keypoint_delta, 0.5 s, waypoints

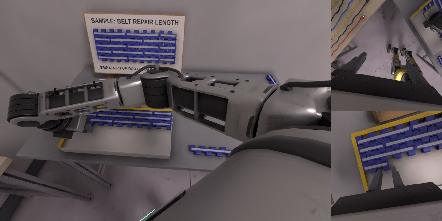R -290 425 259, 3 94 34, 100 0 -7, 26. L -376 113 -38, 0 100 0, 85 0 53, 110. Base. Head -32 51. Camera 483, 0 78 63, 100 0 0

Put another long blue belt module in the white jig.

R580466504500508472500508472 L501500501 B500500500 E501500
